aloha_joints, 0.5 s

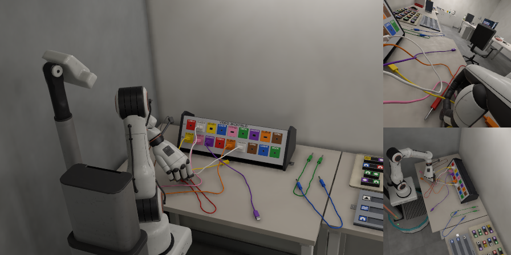R joints -26 7 127 -57 89 139, 430 22 14, 20 -12 -97, -49 -87 0, 0, tips 25 56 155, 27 74 157, 9 62 92, -14 59 82, -30 58 74. Torso joints 362. Base. Camera -1021 -693 1178, 79 36 -50, 38 -92 -7
[-0.454, 0.122, 2.214, -1.002, 1.561, 2.433, 0.00, 0.025, 0.056, 0.155, 0.027, 0.074, 0.157, 0.009, 0.062, 0.092, -0.014, 0.059, 0.082, -0.030, 0.058, 0.074, 0.362, 0.000, 0.000, 0.000]

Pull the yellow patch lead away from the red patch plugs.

[-0.588, -0.022, 2.276, -0.942, 1.648, 2.456, 0.00, 0.026, 0.066, 0.149, 0.028, 0.063, 0.151, 0.009, 0.063, 0.090, -0.015, 0.061, 0.079, -0.030, 0.059, 0.073, 0.362, 0.000, 0.000, 0.000]
